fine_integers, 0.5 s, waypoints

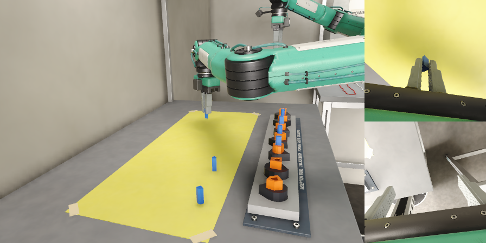R 480 -346 266, 0 0 -100, 0 -100 0, 110. L 658 106 70, 1 0 -100, -77 64 -1, 12. Base. Camera 309 1012 326, 43 -86 -29, -90 -43 -5
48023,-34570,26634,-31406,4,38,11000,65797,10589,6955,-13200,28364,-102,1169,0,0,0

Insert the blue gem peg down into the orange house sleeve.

48010,-34539,26655,-31432,3,40,11000,57523,22208,8135,-20444,23796,-88,0,-15,-14,1
